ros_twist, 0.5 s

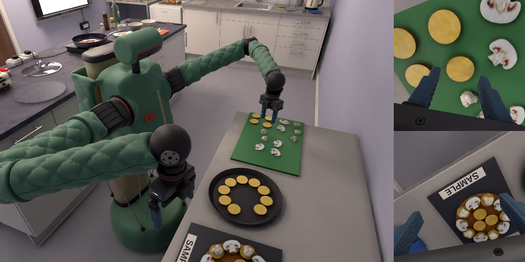R 643 -491 223, 0 0 -100, 8 100 0, 110. L 624 315 56, 0 0 -100, 93 -36 0, 54. Camera 920 -825 775, -44 69 -58, 84 54 1

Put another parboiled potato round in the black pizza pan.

right_twist: {linear: {x: 0.000, y: -0.001, z: 0.000}, angular: {x: 0.00, y: 0.00, z: 0.00}}
right_gripper: {position: 0.110}
left_twist: {linear: {x: 0.003, y: 0.001, z: -0.048}, angular: {x: 0.00, y: 0.00, z: 0.00}}
left_gripper: {position: 0.054}
